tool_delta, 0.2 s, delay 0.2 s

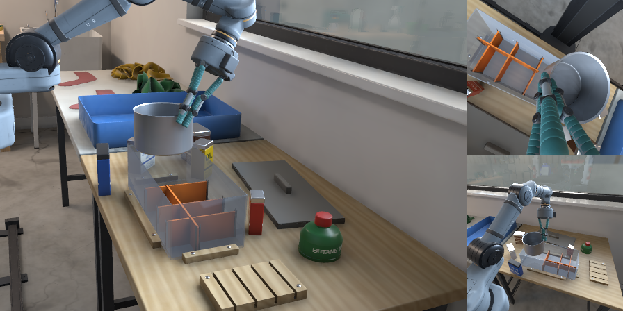R -104 330 1145, -41 85 -32, -89 -46 -7, 8. Base. Camera 554, 2 34 94, 100 -5 0

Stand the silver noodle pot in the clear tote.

R480465545499498499493 B500500500
